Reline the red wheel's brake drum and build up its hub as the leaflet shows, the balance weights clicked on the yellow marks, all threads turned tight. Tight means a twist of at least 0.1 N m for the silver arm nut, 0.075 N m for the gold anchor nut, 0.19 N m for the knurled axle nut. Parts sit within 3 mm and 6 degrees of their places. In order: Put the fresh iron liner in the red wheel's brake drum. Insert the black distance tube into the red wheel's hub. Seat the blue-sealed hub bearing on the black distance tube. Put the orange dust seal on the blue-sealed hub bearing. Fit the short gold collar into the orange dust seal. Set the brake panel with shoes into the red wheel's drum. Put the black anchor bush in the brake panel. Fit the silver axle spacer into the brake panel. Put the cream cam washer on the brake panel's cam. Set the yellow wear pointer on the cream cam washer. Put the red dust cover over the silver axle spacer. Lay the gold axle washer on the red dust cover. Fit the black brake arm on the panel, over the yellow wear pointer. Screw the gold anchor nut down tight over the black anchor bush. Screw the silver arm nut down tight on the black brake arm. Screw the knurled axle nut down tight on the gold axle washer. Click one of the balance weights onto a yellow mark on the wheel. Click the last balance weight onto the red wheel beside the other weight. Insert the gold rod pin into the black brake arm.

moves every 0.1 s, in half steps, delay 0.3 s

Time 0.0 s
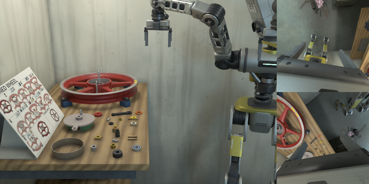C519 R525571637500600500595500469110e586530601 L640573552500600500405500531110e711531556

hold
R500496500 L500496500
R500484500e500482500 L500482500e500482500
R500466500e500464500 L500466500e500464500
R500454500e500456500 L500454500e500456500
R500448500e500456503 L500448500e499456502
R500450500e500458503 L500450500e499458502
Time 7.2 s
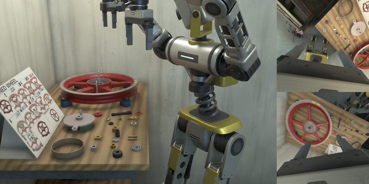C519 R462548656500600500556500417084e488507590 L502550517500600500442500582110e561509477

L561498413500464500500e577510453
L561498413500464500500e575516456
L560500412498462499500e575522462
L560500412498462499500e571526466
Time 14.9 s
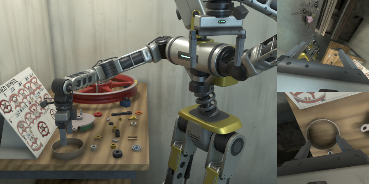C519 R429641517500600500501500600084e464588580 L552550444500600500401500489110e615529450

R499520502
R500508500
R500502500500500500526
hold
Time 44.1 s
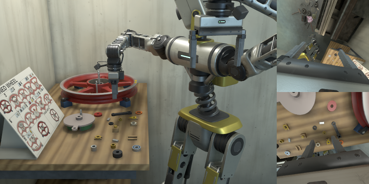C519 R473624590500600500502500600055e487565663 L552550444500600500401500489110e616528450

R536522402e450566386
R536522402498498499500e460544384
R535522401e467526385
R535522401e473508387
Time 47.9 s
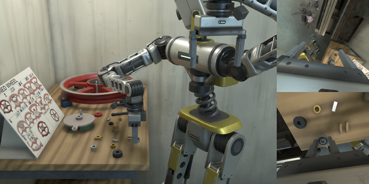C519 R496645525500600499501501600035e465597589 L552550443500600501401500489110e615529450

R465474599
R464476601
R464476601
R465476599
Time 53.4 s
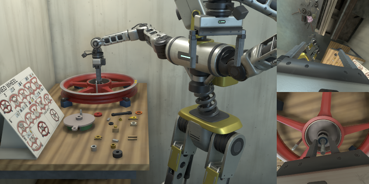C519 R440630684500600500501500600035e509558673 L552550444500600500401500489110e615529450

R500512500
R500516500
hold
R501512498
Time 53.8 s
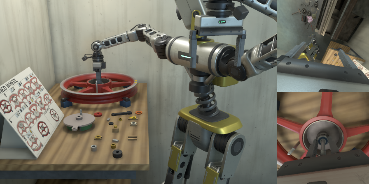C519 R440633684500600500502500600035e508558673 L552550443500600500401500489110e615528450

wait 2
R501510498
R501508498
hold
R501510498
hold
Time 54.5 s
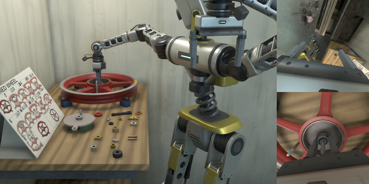C519 R440634684499600500502500600035e508558673 L552550443500600501401500489110e615529450

R501512498
hold
hold
R503508500
R504506498
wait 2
R501506498
R498506499
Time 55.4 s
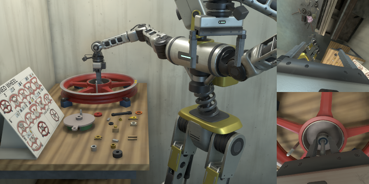C519 R440634684499600500502500600035e508558673 L552550443500600500401500489110e615529450

hold
hold
hold
R501506498
hold
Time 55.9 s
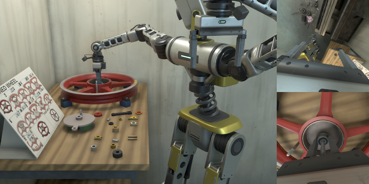C519 R440634684500600500502500600035e508558673 L552550443500600500401500489110e615529450

hold
R503506500
R503506503
R500506503
R497506503
R496506502
R496500499
R497498497
R498498496
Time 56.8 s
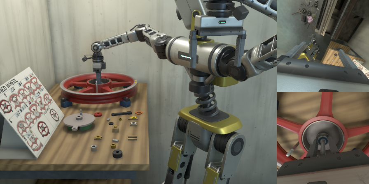C519 R440635684500600500501500600034e507558673 L552550443500600500401500489110e615529450

R501498496
R505500497
R507500498
R506500500
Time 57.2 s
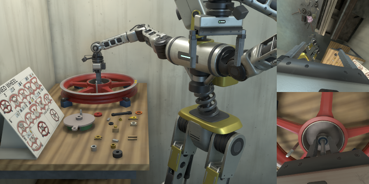C519 R439635684500600500501500600034e507558673 L552550444500600500401500489110e615529450

R503500500
R500498500
hold
hold
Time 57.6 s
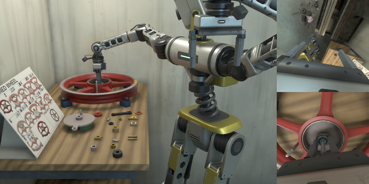C519 R440635684499600500501500600034e508558673 L552550444500600500401500489110e615529450

R500500500
hold
R500500500500500500511
hold
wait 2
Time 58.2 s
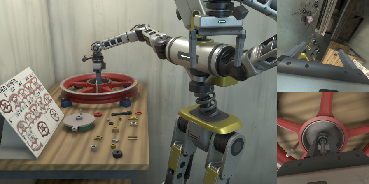C519 R440635684500600500501500600034e508558673 L552550444500600500401500489110e615529450

hold
hold
R500480500
R500456500
R500428500
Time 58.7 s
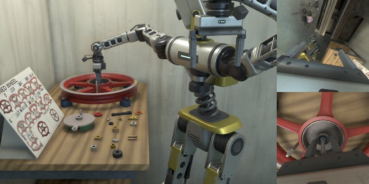C519 R440635684500600500501500600045e508558673 L552550444500600500401500489110e615529450

R501408498e517494504
R505402491
R511410478501500498510
R524450447501498498500
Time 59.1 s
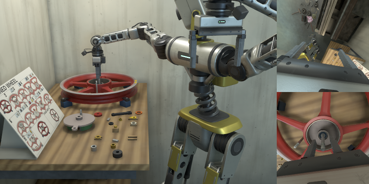C519 R440623684500600500501500600045e510556673 L552550444500600500401500489110e615529450

R538494419
R545520407498498499500
R547532406498498499500e534498506
R545538407498498499500e523502504
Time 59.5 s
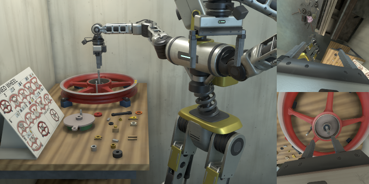C519 R444608676500600501500499600055e515553674 L552550444500600500401500489110e615529450

R541542409497498500500e514500502
R540546413497498500500e503500500
R537548423498498499500e499502502
R525540450
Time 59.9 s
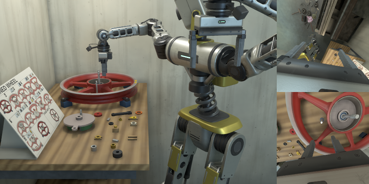C519 R453615656500600501499499600055e522552675 L552550444500600500401500489110e615529450

R512530474500498500500
R506516490
R501506498
hold
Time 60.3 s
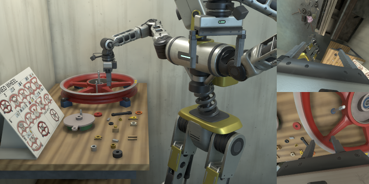C519 R460624642500600501498499600055e522552675 L552550444500600500401500489110e615529450

R500500500
B499500499
B490500493
B476500483
B464501475
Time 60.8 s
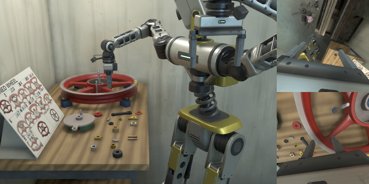C519 R460626641500600500497500600055e521552675 L552550444500600500401500489110e615529450

L505496507 B462501473
B471501479
B487500491
L495504493
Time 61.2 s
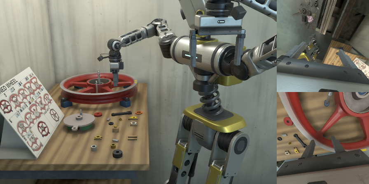C519 R468626649500600501501499600055e534552682 L553550448500600501400500492110e618529453

hold
hold
hold
hold
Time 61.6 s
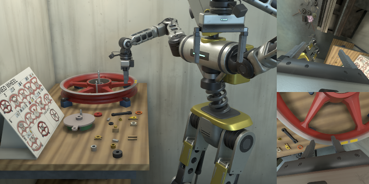C519 R482625660500600500506500600055e545552688 L557550455500600500400500497110e620529456

hold
R501482498
R506468490500500497500
R515474461499498492500
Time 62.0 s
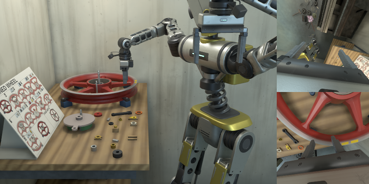C519 R481625659500600500505500600055e545552688 L556550454500600500400500497110e620529456

R527492431499498489500
R535514416499498489500
R537530413500498487500
R536538415499498486500e437526493
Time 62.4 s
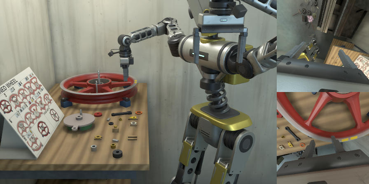C519 R482621657501600500505500600055e544552688 L556550455500600500400500497110e620529456

R535544416499498486500
R533548418498498487500
R534550421498498487500
R530554431499498489500
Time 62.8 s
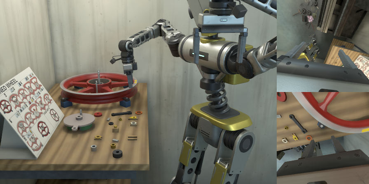C519 R491626637512599500503499600055e533555687 L556550454500600500400500497110e620529456

R524556444499498489500
R514544465499500492500
R507530482498500496500
R504518495
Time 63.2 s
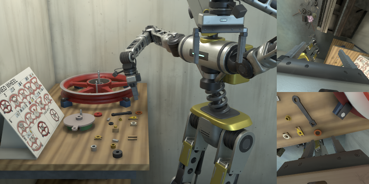C519 R498637620522598500502500600055e516563682 L556550454500600500400500497110e620529456

R500510500
R499506502500500500500
R500504500
R500502500
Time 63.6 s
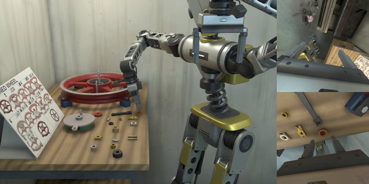C519 R500645615526597500501500600055e510567678 L556550454500600500400500497110e620529456

hold
hold
hold
hold
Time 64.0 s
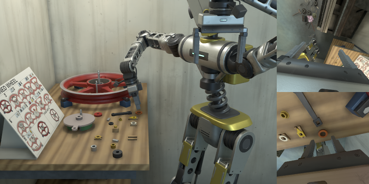C519 R500646615526597500501500600055e510568678 L556550454500600500400500497110e620529456

R502510501
R506522502
R506530502
R504534501
R503528500
R500518500
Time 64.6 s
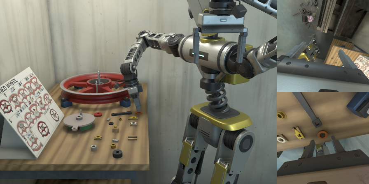C519 R501649615526597500501500600055e509568678 L556550454500600500400500497110e620529456

hold
R502502501
R500500500500500500460
R500500500500500500460
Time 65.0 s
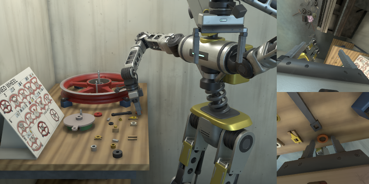C519 R501654615526597500501500600055e508570677 L556550454500600500400500497110e620529456

R500500500500500500463
hold
hold
hold
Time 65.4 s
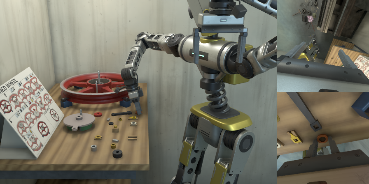C519 R501654615526597500501500600036e508570677 L556550454500600500400500497110e620529456

R500480500
R499456502
R491432511
R479418524
R465420541
R452430556
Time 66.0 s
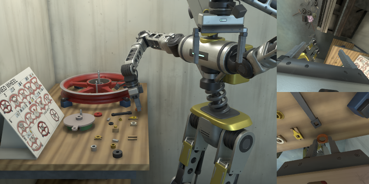C519 R501648616526597500501500600036e509568678 L556550454500600500400500497110e620529456

R441442566e535490517
R436450572e526494509
R436458574e516492506
R435462576e506498502
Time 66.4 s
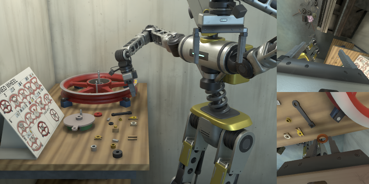C519 R492631626526597499501500600036e518561682 L556550454500600500400500497110e620529456

R432464576
R434468577
R432466576
R433466575
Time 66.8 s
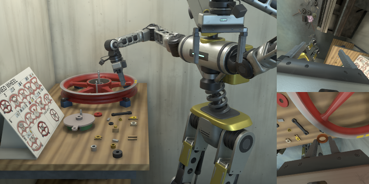C519 R478622642526597499501501600036e522560684 L556550454500600500400500497110e620529456

R432468576
R431468578
R431470578
R432474576
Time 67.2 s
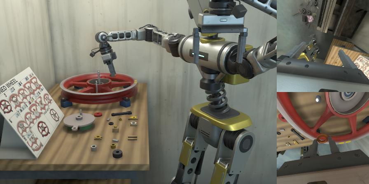C519 R463614659526596499501501600036e518561683 L556550454500600500400500497110e620529456

R440486567e440514459 Le498500499
R449496556e443502459
R457500547e449496459
R472516529e467500471
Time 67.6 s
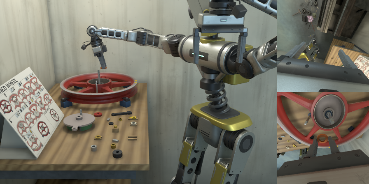C519 R449608676526596498502502600036e507566677 L556550454500600500400500497110e620529456

R485522514
R493516508
R497510503
R498506499
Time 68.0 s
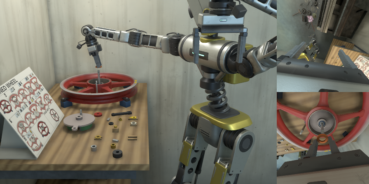C519 R442609684526596499501501600036e497566668 L556550454500600500400500497110e620528455

hold
R500502500
hold
hold
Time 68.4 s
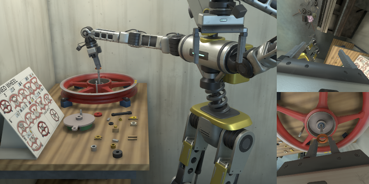C519 R441611685526597499501500600036e496567668 L556550454500600500400500497110e620529455

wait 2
R501514498
R501528498
R503542500
R500554500
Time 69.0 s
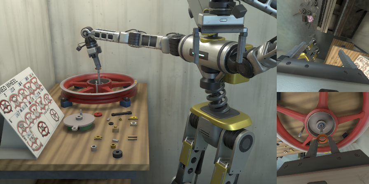C519 R441612685526597499501500600036e497567668 L556550454500600500400500497110e620529455

R500558500
R498556499
R500548500
R500538500
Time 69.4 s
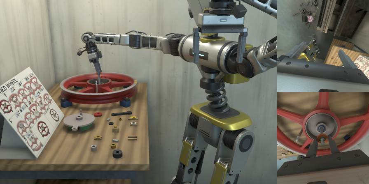C519 R442621684526597499501500600036e498569669 L556550454500600500400500497110e620529456

R500526500
R500516500
R500512500
R500510500
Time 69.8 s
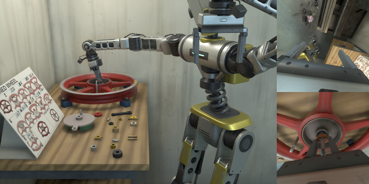C519 R442631684526597499501500600036e497572668 L556550454500600500400500497110e620529455

R500506500
R500504500
hold
hold
